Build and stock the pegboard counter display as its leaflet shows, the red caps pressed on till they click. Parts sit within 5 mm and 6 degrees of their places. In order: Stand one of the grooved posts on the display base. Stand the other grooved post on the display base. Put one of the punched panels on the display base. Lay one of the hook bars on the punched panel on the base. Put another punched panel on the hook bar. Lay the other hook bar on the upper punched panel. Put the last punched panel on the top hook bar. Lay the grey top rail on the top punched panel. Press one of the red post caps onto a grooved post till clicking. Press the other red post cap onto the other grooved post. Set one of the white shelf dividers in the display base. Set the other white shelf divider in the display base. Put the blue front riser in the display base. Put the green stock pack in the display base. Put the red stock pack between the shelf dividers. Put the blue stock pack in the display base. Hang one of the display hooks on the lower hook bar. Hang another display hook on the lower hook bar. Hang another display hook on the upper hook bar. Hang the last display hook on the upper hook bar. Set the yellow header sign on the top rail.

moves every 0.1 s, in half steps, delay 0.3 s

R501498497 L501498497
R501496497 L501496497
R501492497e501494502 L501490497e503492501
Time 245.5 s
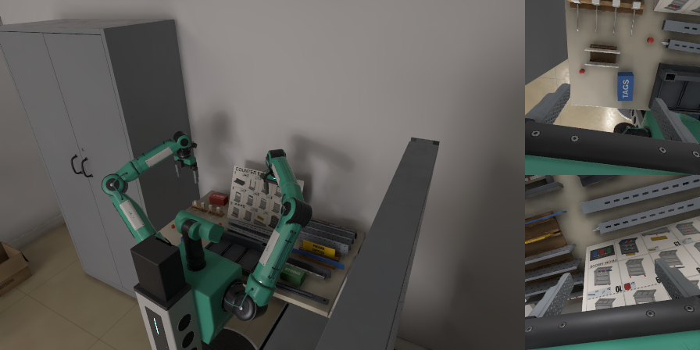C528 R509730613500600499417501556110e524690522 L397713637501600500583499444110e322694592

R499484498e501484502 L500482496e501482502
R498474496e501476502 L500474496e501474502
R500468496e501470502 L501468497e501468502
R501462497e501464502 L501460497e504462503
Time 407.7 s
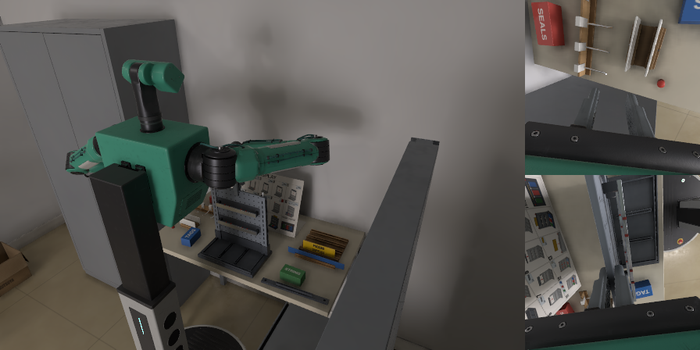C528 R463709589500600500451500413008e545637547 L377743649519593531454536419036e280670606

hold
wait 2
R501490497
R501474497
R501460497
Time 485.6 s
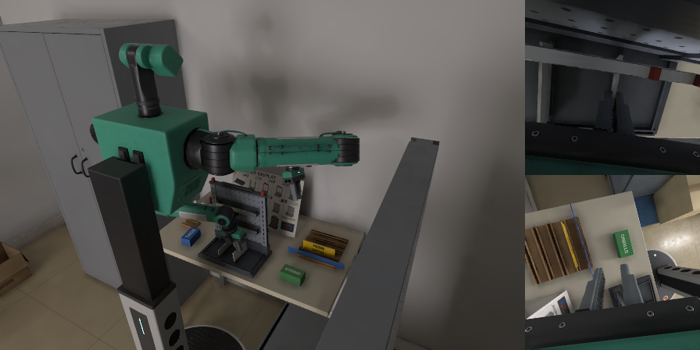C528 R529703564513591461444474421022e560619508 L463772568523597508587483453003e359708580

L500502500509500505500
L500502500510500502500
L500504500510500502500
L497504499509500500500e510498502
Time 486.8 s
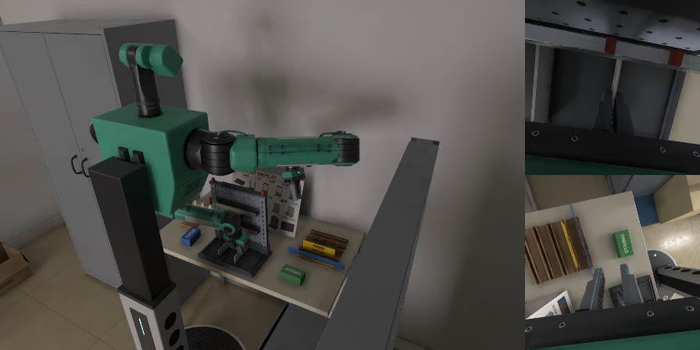C528 R529703564513591461444474421022e560619508 L464775567513597522588499452003e367708577

L497468499
L497466499499500498500
L498476501497500495500
L498488501494500492500
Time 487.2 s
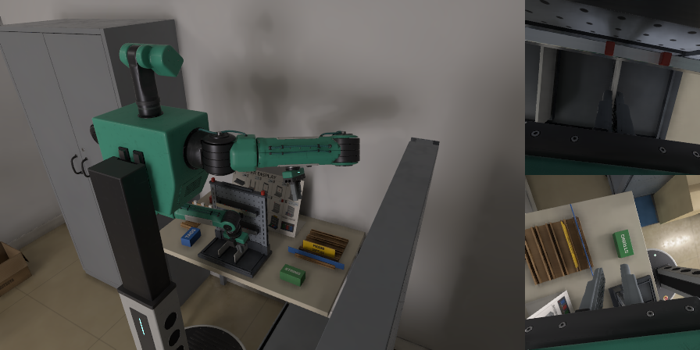C528 R530703564513591461444474421022e560619508 L464773567513597522588499452003e367708577

L496492500488500488500
L496490500484500485500
L496492502487502486500
L497494499491502491500
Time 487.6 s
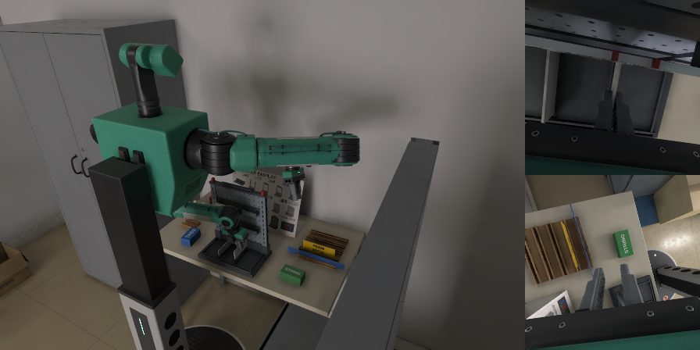C528 R529703564513591461444474421022e560619508 L464768568516597520588495452003e365708578

hold
hold
hold
L496508497496498500500
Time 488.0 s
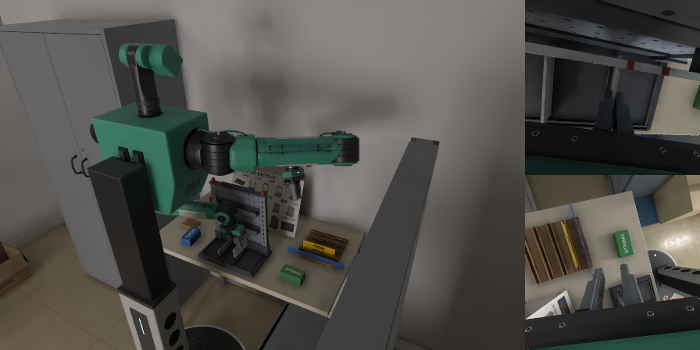C528 R529703564513591461444474421022e560619508 L464767568525596511586483453003e359708580

L496518497494498501500e504498505
L496520497
L497518499
L497514499
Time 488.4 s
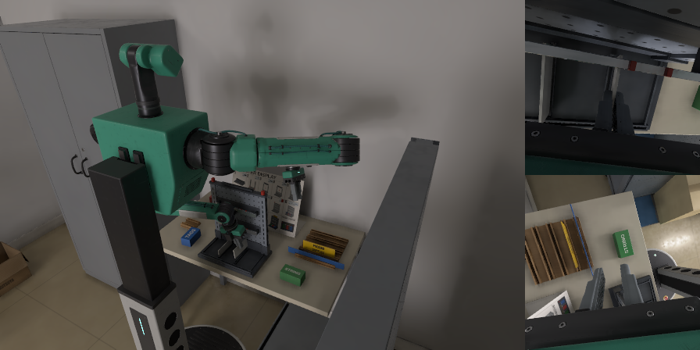C528 R530703564513591461444474421022e560619508 L464768568525596509587481454003e359708580

L497510499
L496504500
L492502502
L492502502
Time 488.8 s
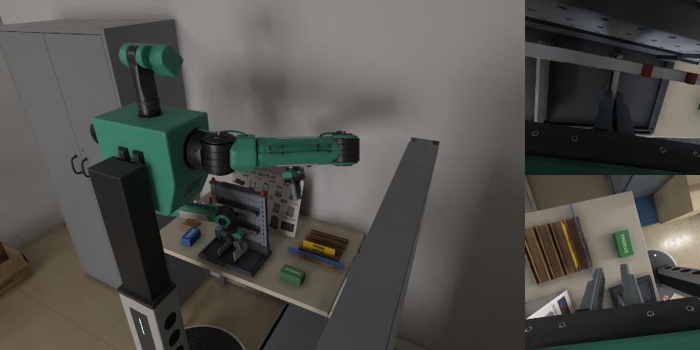C528 R529703564513591461444474421022e560619508 L464772568525597508587481454003e359708580

L493502503499500503500
L497500504503500507500
L502500504506500513500
L504502503507500514500
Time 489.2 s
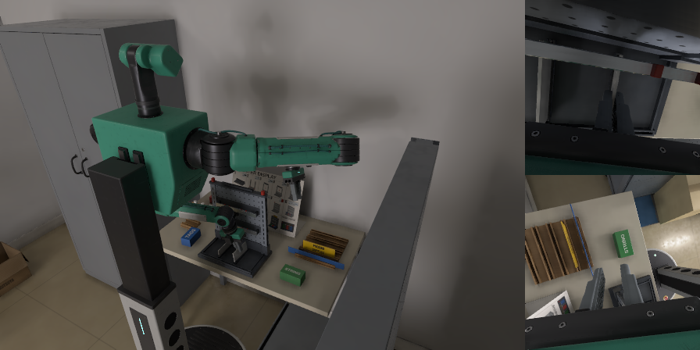C528 R529703564513591461444474421022e560619508 L463773568525597508587481454003e358708580

L504502503509500514500
L500502500509500509500
L500502500511500504500
L500502500510500502500
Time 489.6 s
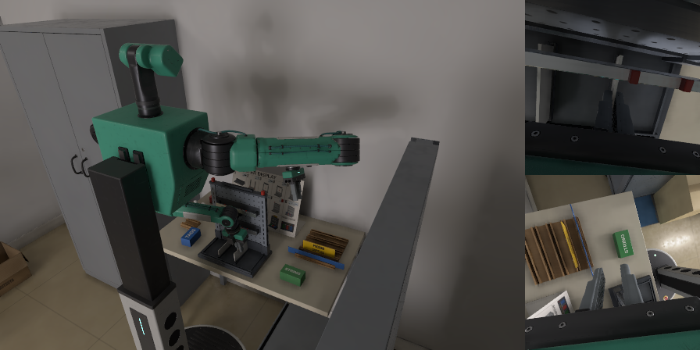C528 R530703564513591461444474421022e560619508 L464773568516598511588491453003e363708579

L500502500509500500500
L500504500508500498500
L499506498507500497500
L499506498
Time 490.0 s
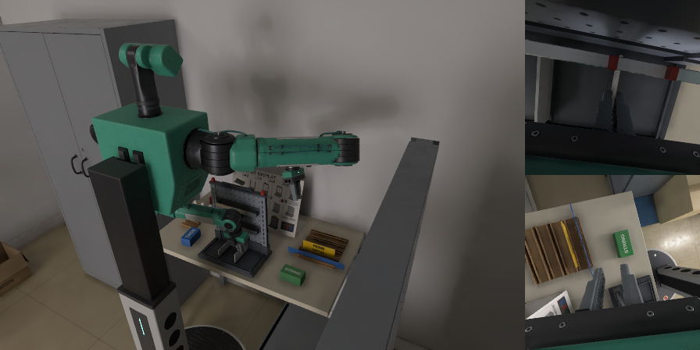C528 R529703564513591461444474421022e560619508 L464774568513598518588497452003e367708578

L497504499502500499500
hold
hold
R502514499503500501500 L497502499502500499510
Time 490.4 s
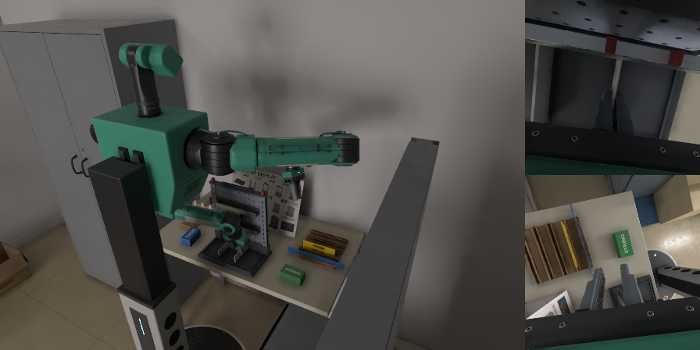C528 R529703564513591461444474421022e560619508 L464775567513597522588499452003e367708577

R506534499505498502500 L497502499502500499506
R508558503509498505500
R510578506512498507500 L499494498500500500503
R516592506513496509500 L499482498
R526596503515496508500e496532491 L496466497e499496512
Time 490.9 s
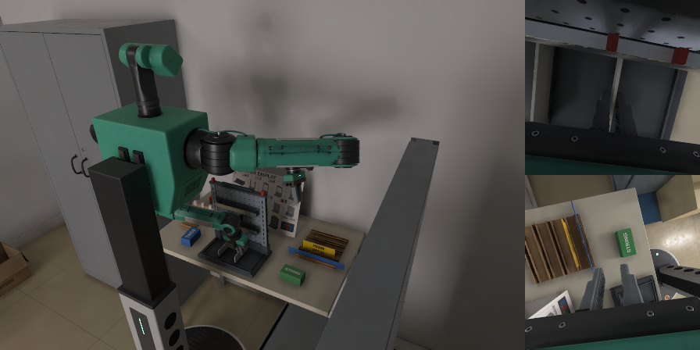C528 R531709564512592464445476420022e560620507 L464776567513596523588499452007e367708576

R539594497517498507500e498526486 L492452497500498500500
R547590491517498507500 L486444498500494500500
R549586486520498506500 L466444503501484502500
R548584484524498504500 L443448510502476504500
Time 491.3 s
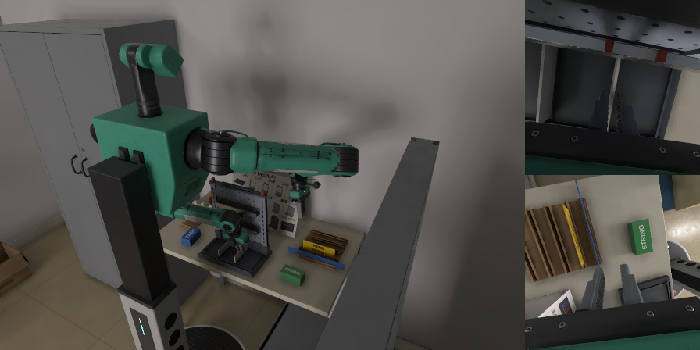C528 R536729565506596473448480417022e560628505 L464771567513596523588499453010e367708577

R540582487526496503500 L421458520503470505500
R531576490524496504500 L408472531504468505500e437502503
R519560493519498502500 L401484539504468505500e431498509
R508540498512498501500 L399494544504470505500e427496509
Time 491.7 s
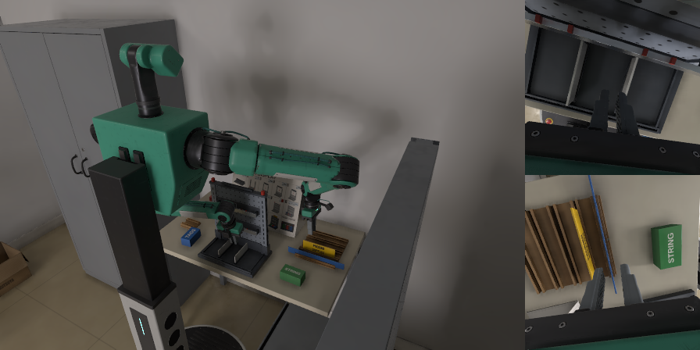C528 R547749562502599488450491414022e559634499 L456759569509597525594501465010e362709578

R500518500 L403500549506474504500e425492510
L408504553505478502500e424488512
L412506558504480500500e424482517
L417508562504482500500e425478518
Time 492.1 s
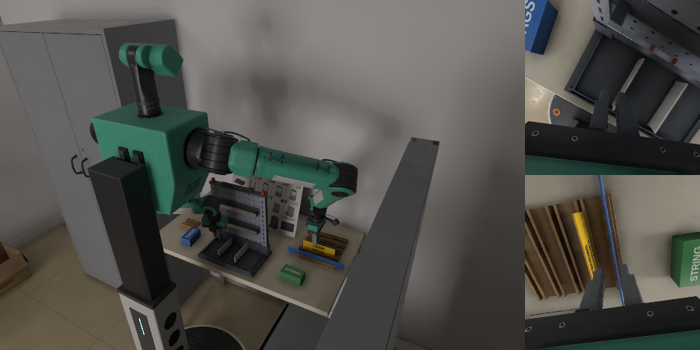C528 R551761561500600500452500412022e558640496 L435756577499596528599505487010e346708579

L422508569505482497500e429476519
L427508575505480496500e433472521
L437504581505480493500e440470522
L446502586506478490500e448472521
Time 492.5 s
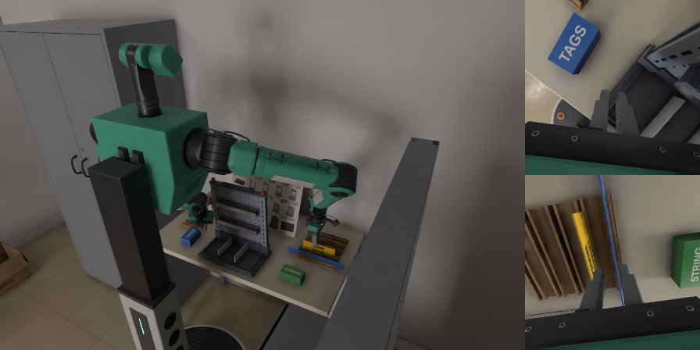C528 R551761561500600500452500412022e558640496 L416758591495595531600505502010e328705582

L456498592506474488500e459476520
L464494595505472487500e470478521
L472490598506472486500
L477488600506470486500
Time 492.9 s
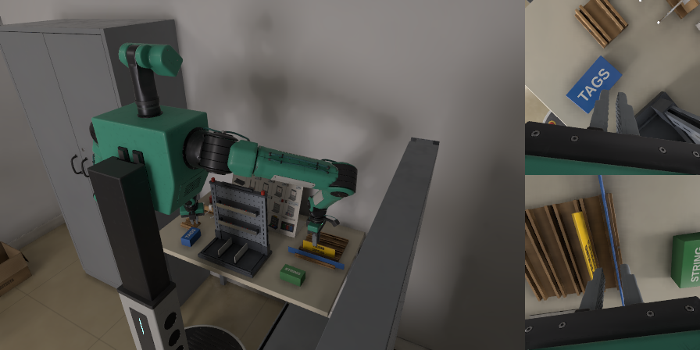C528 R551761561500600500452500412022e558640496 L404759607495594534599499516010e314698586

L479486599504470485500
L479484594504470485500
L474484585505470487500e496488520
L472484576504472489500
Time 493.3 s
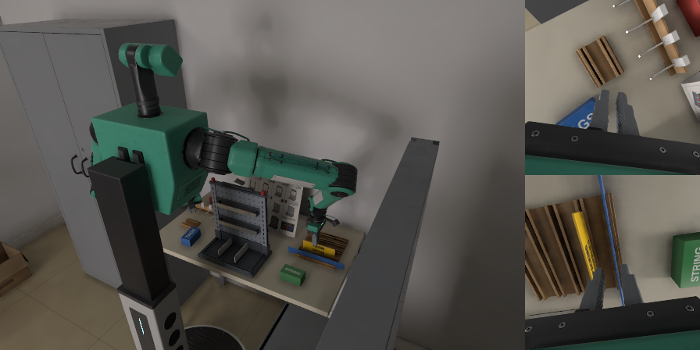C528 R551761561500600500452500412022e558640496 L398757631497593537591487540010e309694590

L472488558504480494500
L476492534503488496500
L486496513501494497500
L495498503
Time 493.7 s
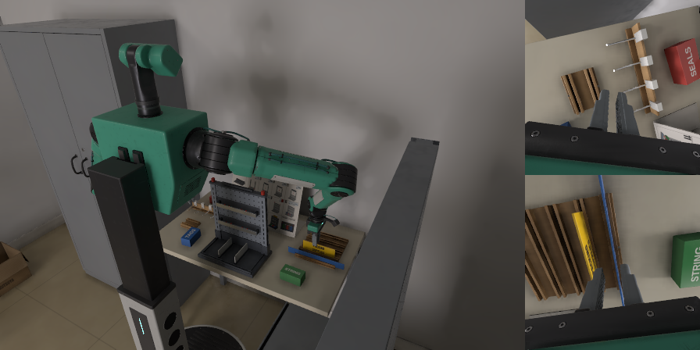C528 R551761561500600500452500412022e558640496 L392754650498592538578478558010e308692594

hold
hold
hold
L499498498
R498498501
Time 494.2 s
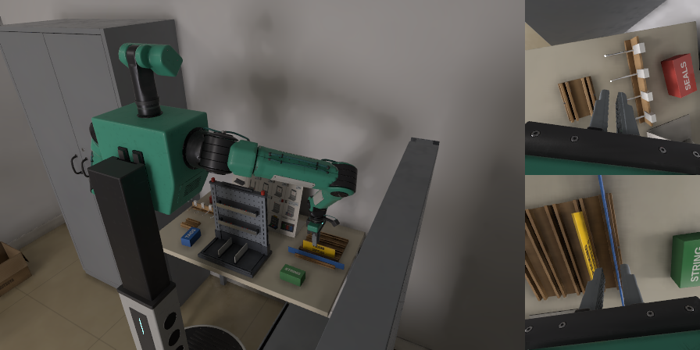C528 R551761561500600500452500412022e558640496 L390753653497592539576477561010e307691594

hold
R497498499 L499500498
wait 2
R497514499
R496530497
R496542497
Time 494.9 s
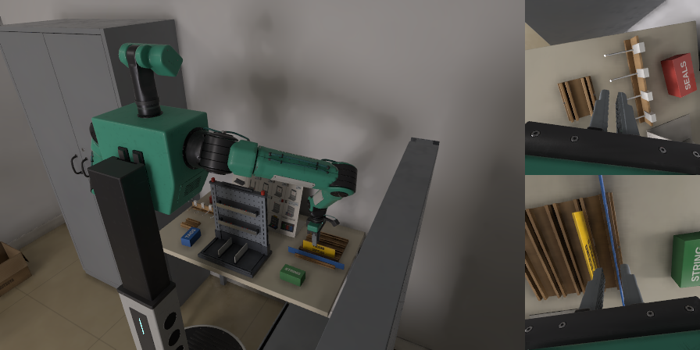C528 R551761562500600500452500412022e558640496 L390753653497592539576477561010e307691594

R498548496 L500498500
R496548497e488528526
R496544497e488526526
R497538499
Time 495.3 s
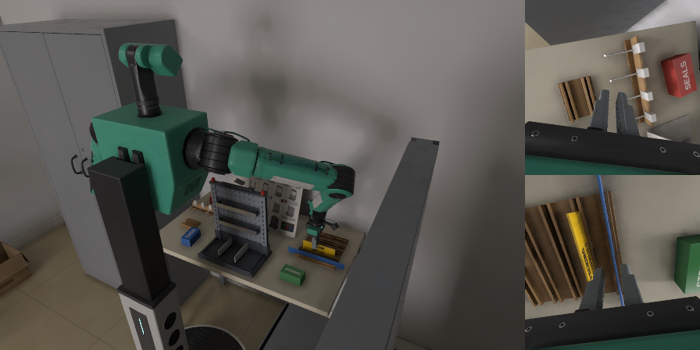C528 R550767561500600500452500412022e556644498 L390753653497592539576477561010e307691594

R498532496500502500491
R497526499
R499520498
R500510500
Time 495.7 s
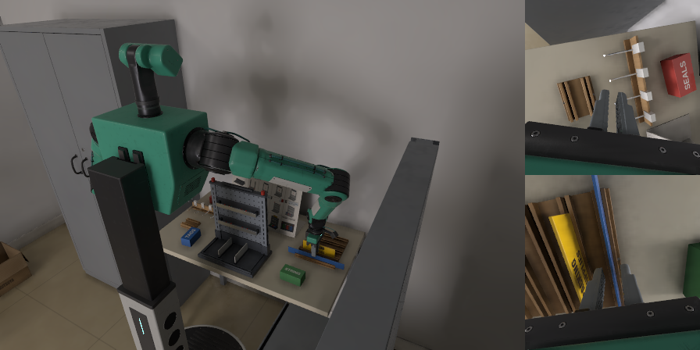C528 R550777561500600500452500412022e554650503 L390753653497592539576477561010e307691594

R497502499
hold
R499498498500500500487
R499498498
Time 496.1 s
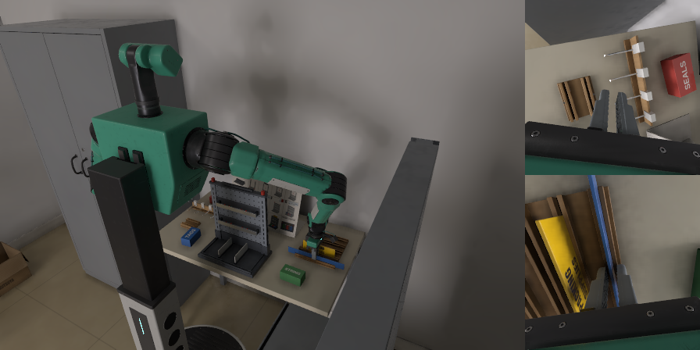C528 R550782561499600500452500412013e552653504 L390753653497592539576477561010e307691594

hold
hold
R497496499
R497484499
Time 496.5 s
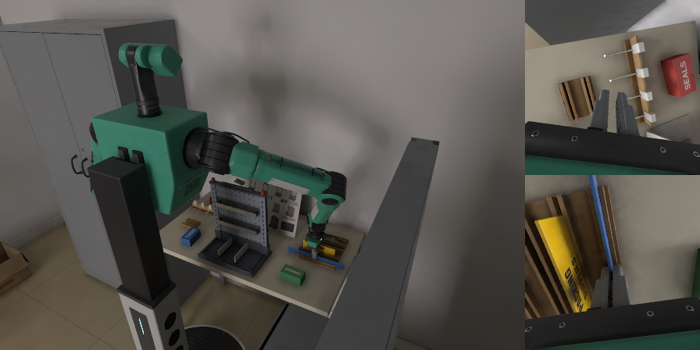C528 R550783561499600500452499412003e552653504 L390753653497592539576477561010e307691594

R499470498
R499466498
R499468498
R497480499
R497492499
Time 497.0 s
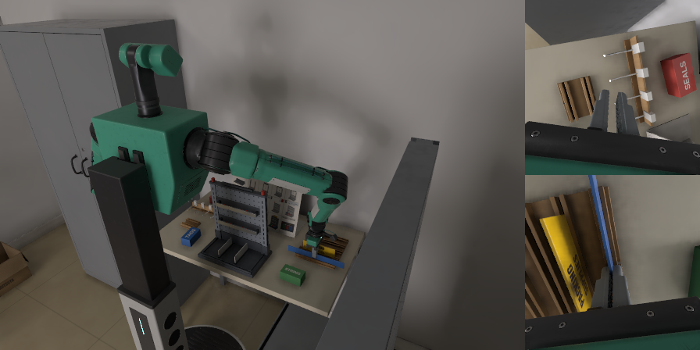C528 R550780561499600500452500412003e553651503 L390753653497592539576477561010e307691594

hold
hold
R489488492
R476478483498498501500
R457472470e509480482
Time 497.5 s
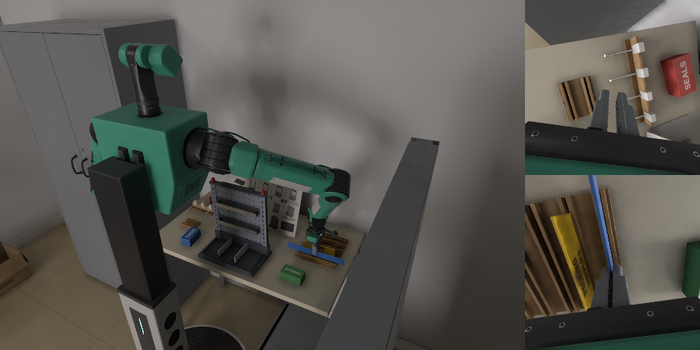C528 R550775561499600500452499412003e554649501 L390753653497592539576477561010e307691594

R437472461497498504500e508480476
R424472452495500504500e507484472
R417474447495500504500
R415476448495498504500
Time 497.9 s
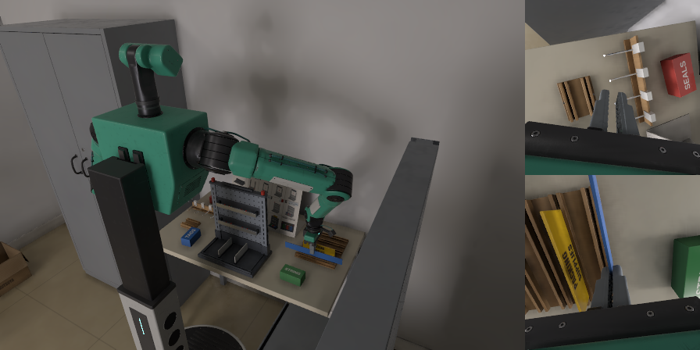C528 R545772557499600499453499412003e556646498 L390753653497592539576477561010e307691594

R412478447494498505500
R410478450494498505500
R409480455494498505500
R407482458493498503500
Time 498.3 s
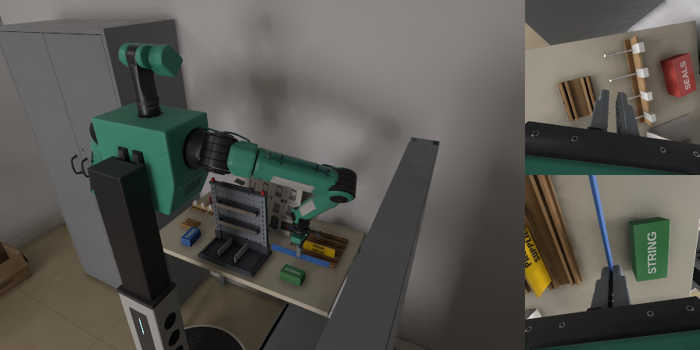C528 R528766547496600496453495412003e557643491 L390753653497592539576477561010e307691594

R404486466491498504500e494518520
R400492481489500505500
R398498496491500504500
R399504506492500502500
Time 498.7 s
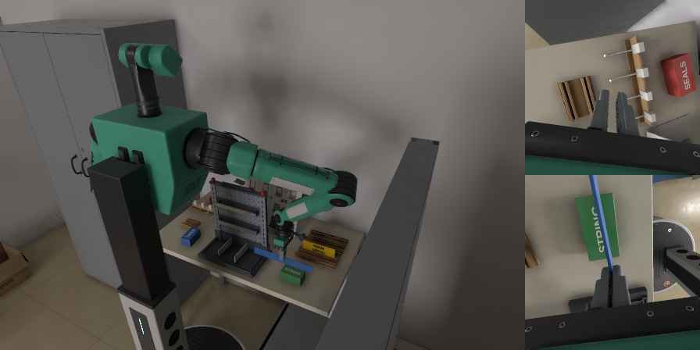C528 R508762537493599491455489412003e556645489 L390753653497592539576477561010e307691594

R400510514493500499500
R402512518
R401514516499502498500e456558565
R403514515501504497500
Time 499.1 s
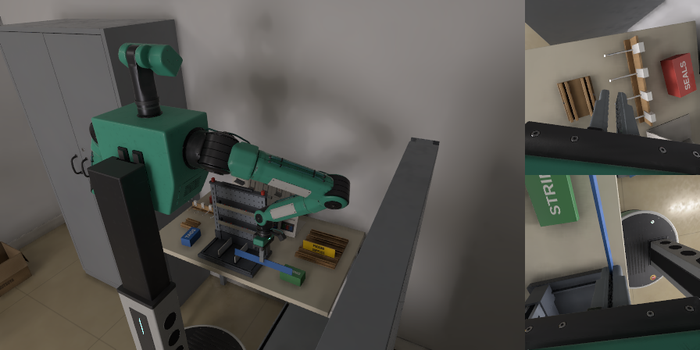C528 R487762535490598484455481413003e552654498 L390753653497592539576477561010e307691594

R404516513501502497500
R409516510501502497500
R420516509503502496500
R443514505
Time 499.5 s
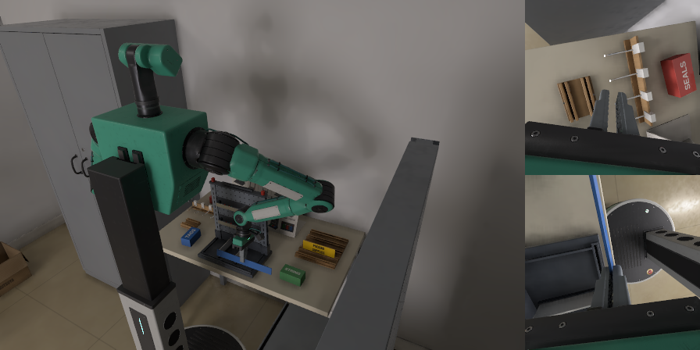C528 R465765539492598482454481414003e543667512 L390753653497592539576477561010e307691594

R463512502501500497500
R485508501
hold
hold
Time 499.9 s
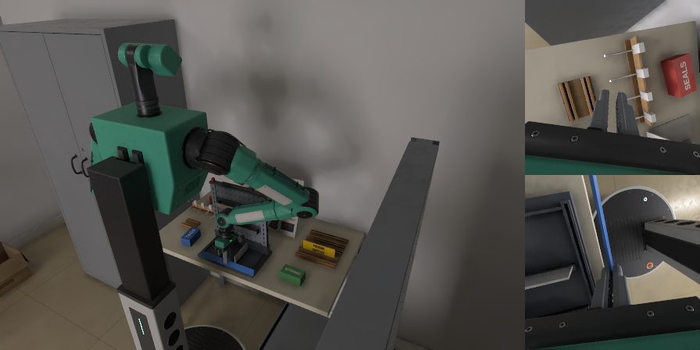C528 R448769541494598483452483414003e531678520 L390753653497592539576477561010e307691594

hold
hold
R499498498
hold
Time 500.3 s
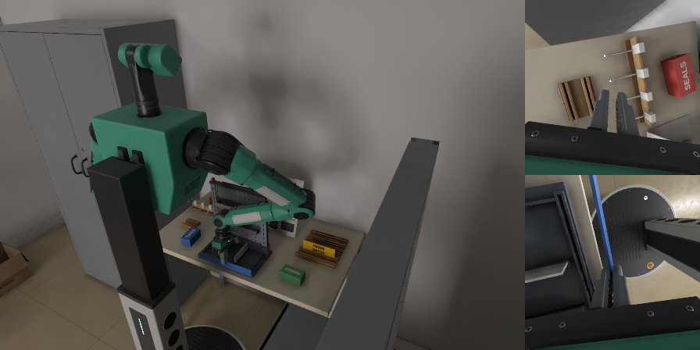C528 R446770542495598483452483414003e529680521 L390753653497592539576477561010e307691594

R501500497
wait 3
R497500512
R496500529
R495502540e489496532
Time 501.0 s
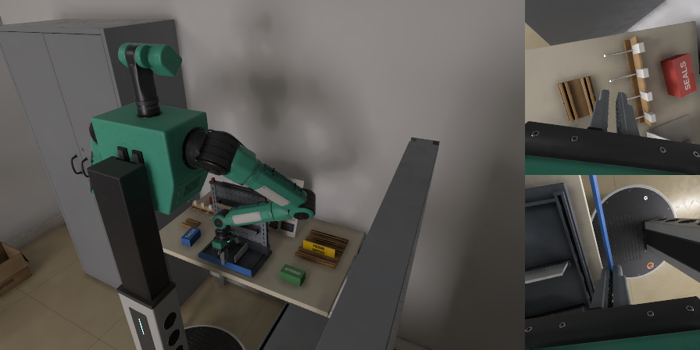C528 R446770542495598483452483414003e530680521 L390753653497592539576477561010e307691594

R495504545
R496508542502502499500
R494512534
R497514521
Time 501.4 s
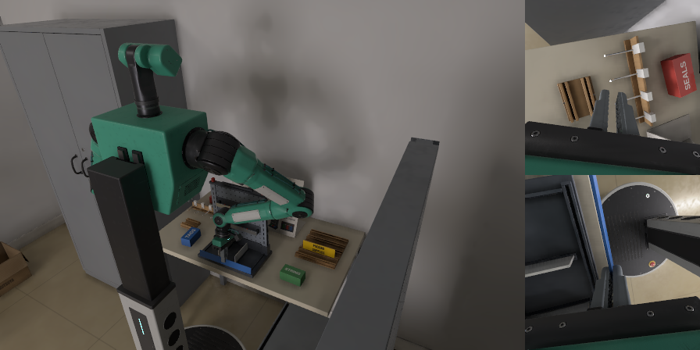C528 R446770547495598483452483414003e528679525 L390753653497592539576477561010e307691594

R498516510
R501516502
R502512499
R501506502
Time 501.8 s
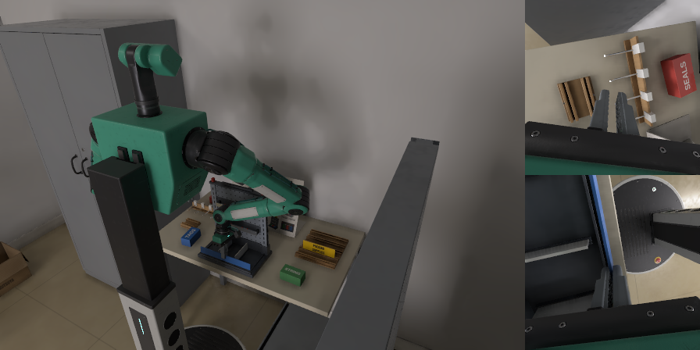C528 R445773555495599484451484414003e525680529 L390753653497592539576477561010e307691594

R504502503
R504500503
R504500503
R498500501505500496500
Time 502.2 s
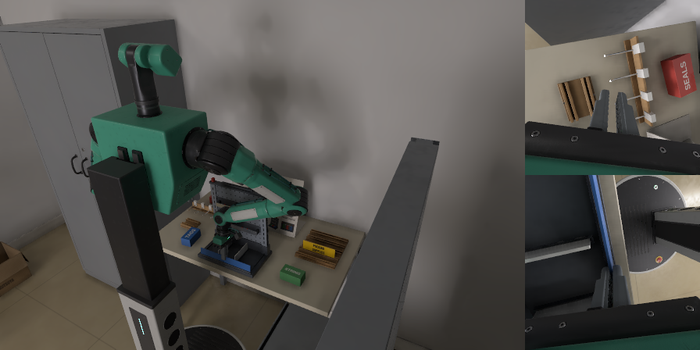C528 R445776556494599484452484414003e524681529 L390753653497592539576477561010e307691594

R497500499512500492500
R495500498515500490500
R495500498514500493500
R497502499512500497500
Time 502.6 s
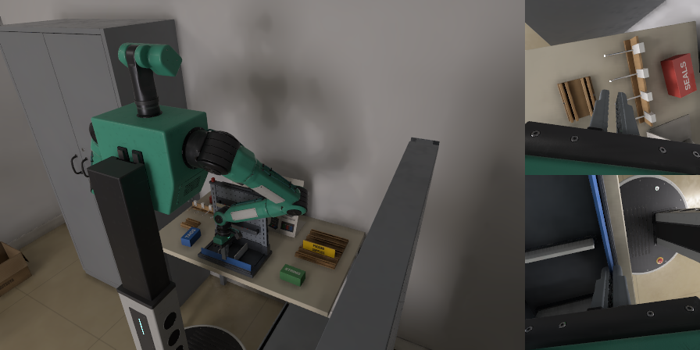C528 R445776557495599484452484414003e523681530 L390753653497592539576477561010e307691594

R498504496508500498500
R498504496506500499500
R498504496506500499500
R499504498504500500500
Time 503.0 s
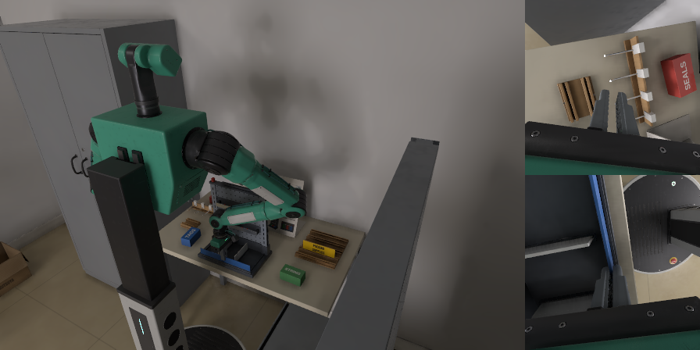C528 R444777556501600496451497413003e522683528 L390753653497592539576477561010e307691594

R501506497503500501500
R501506497
R501504497
R501504497501500502500
